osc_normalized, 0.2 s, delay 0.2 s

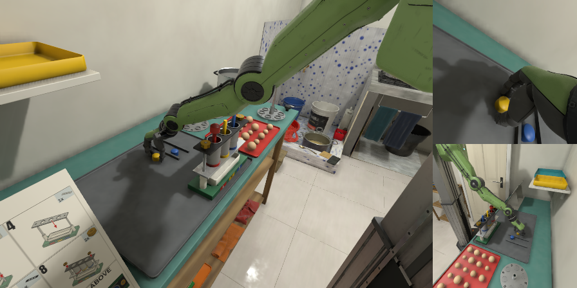R 563 -406 21, 0 0 -100, 84 -54 0, 43, tips 15 18 124, 24 76 126, 6 76 125, -10 41 66. Base. Camera 295 264 545, 6 -84 -55, -99 -11 7

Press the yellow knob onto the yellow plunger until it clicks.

[0.000, 0.000, 0.000, 0.000, 0.000, 0.000, 0.26, 0.001, 0.024, 0.000, 0.000, -0.034, 0.000, 0.000, -0.025, 0.000, 0.000, 0.000, 0.000, 0.000, 0.000, 0.000]
